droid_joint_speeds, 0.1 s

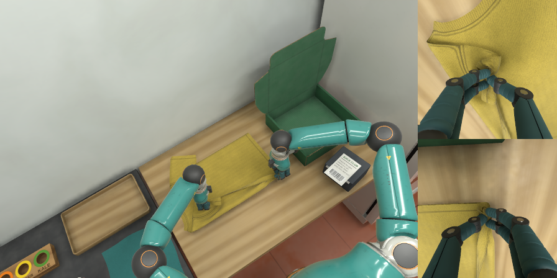R joints -52 145 78 97 -74 74 52, 505 -216 28, 0 1 -100, -100 2 0, 0, tips 0 -8 145, 12 5 146, -12 3 146. L joints 125 49 -91 84 -77 80 29, 571 85 34, 1 0 -100, 86 -51 1, 0, tips 0 8 144, 12 -3 145, -12 -4 145. Torso joints 365. Base. Camera 76 184 1189, 52 -19 -83, -54 -83 -15

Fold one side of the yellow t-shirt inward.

[0.01, -0.02, 0.00, 0.02, -0.02, -0.05, 0.00, 0.83, 0.000, -0.068, 0.018, 0.000, 0.058, 0.008, 0.000, 0.065, 0.008, -0.01, -0.04, 0.00, -0.06, -0.01, 0.00, -0.02, 0.79, 0.000, 0.069, 0.015, 0.000, -0.056, 0.006, 0.000, -0.065, 0.015, 0.000, 0.000, 0.000, 0.00]
